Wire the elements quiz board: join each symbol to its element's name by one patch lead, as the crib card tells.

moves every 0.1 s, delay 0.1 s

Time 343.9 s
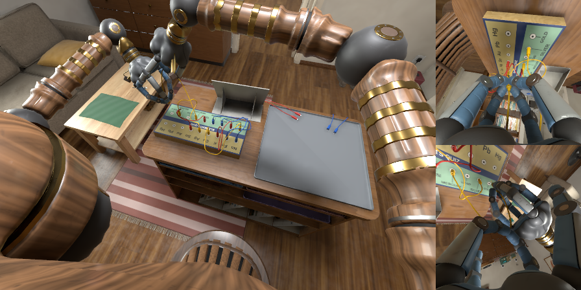C556 R448606406454582535435443550000t500493665i616500677m500507664r384500677e574552334 L444636399552579468465554577005t500512677i511500678m501487677r485500678e364600327

R501510495499497501500 L492506493504500504500
R503514496499497501500 L492509493505500505500e493498493
R504517496499497501500e501511501 L493510494505501505500
R506518496499497501500e502511501 L494511495505501505500m497525483
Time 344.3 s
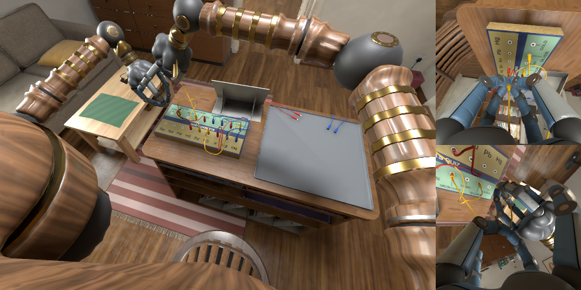C556 R449611405452582531434443548000t500493665i616500677m500507664r384500677e576556335 L440640397546584473462546580005t500512677i511500678m501487677r485500678e361599323

R506518496498497501500 L495512495505500506500
R506521497498497501500 L496513495505500506500
R507522498499497501500 L496513496505500505500
R507522498499497501500 L497514496505501505500
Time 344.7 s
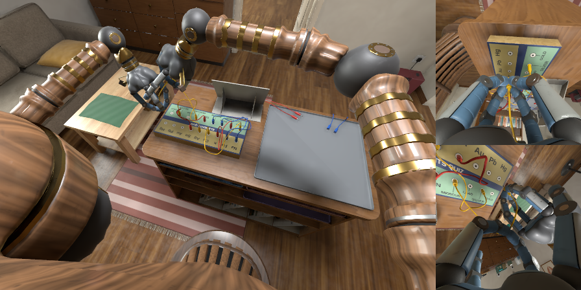C556 R451620404449582527432443546000t500493665i616500677m500507664r384500677e579563335 L437646395539590480459537583005t500512677i511500678m501487677r485500678e359601320

R507523497499497500500 L498514496505501505500
R508524497499497500500e502518499 L499513497505500505500
R508523498499497501500e502517499 L500513497505500505500
R507524498498497501500e500518499 L500514497505501505500
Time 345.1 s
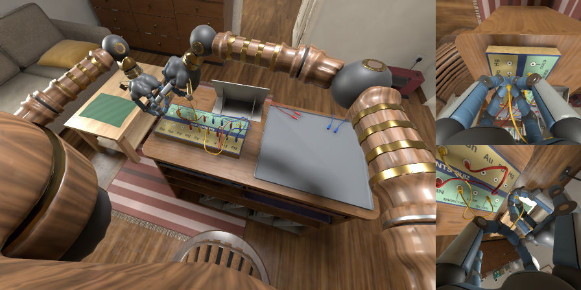C556 R454631404448582523430443544000t500493665i616500677m500507664r384500677e582571334 L436653395532594486457527586005t500512677i511500678m501487677r485500678e358603317

R507524498498497501500e499519499 L500514497505501505500i473501481m496525483r528499481
R507521499499497501500e501517498 L500512498504500505500
R506517499 L501509498504500504500
R504512498500499500500 L501506498503500503500
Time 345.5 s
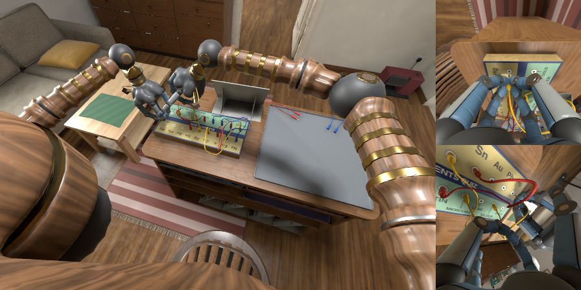C556 R457642403446582519429443542000t500493665i616500677m500507664r384500677e583577333 L436660395525597492456519588005t500512677i511500678m501487677r485500678e358604315

R502507498500499500500 L500503499
R501503498 L500501499501500501500
hold
hold
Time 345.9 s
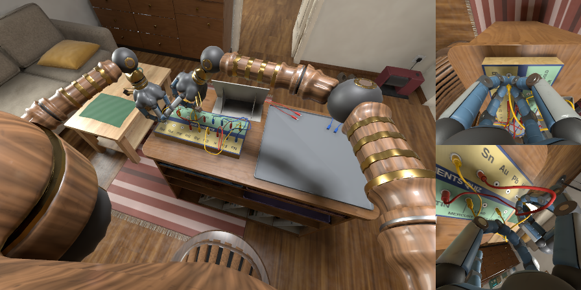C556 R457645403445582518429443541000t500493665i616500677m500507664r384500677e583579333 L436662394523597494456515588005t500512677i511500678m501487677r485500678e358604315

Rt500507494m500491493 L501499499498500497500
Rt500498498i508500496m500500497r493500496 L501499500497500495500
R502499498t500483502i520500488m500517502r483500491 L500501500498500496500e501501501
R504499498t500471504i521500487m500528505r479500487 L500502499
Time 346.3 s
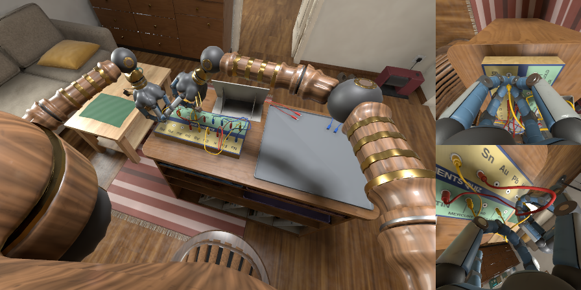C556 R457645403445582518429443541000t500492664i619500676m500508663r381500675e583579333 L436662395527596492456520588005t500512677i511500678m501487677r485500678e358605315

R505498498t500480503i516500489m500528506r481500487 L501502498
R504499497t500482504i513500490r486500489 L501502498
R504499497t500492502i509500493r490500492 L501503499
R504499498t500495501 L501504499t500484490m495525483
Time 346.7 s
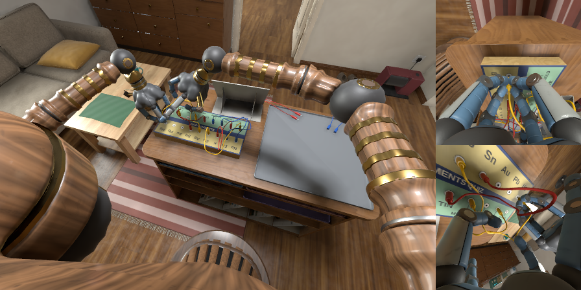C556 R459645403445582518429443541052t500464669i641500661m500536668r358500661e585579333 L436663395528596492456520588005t500512677i511500678m501487677r485500678e358605315

R503498499t500499500i504500497
R501497499t500501498
R501494498
R501491498t500500499
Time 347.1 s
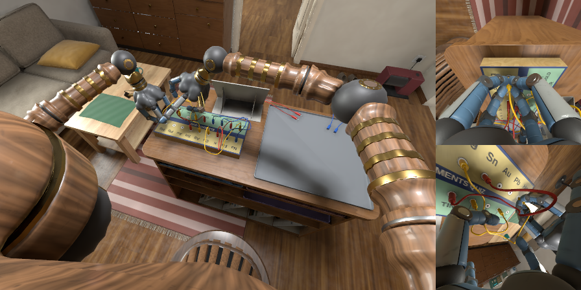C556 R460644403445582518429443541056t500462668i647500657m500538668r354500658e586579332 L436664395528596491456521588006t500512677i511500678m500487677r485501678e358606315

R501487499
R500484499e496492502 Lt500483489i473500481m500526482
R500486499e496492502
R500489498e497497501
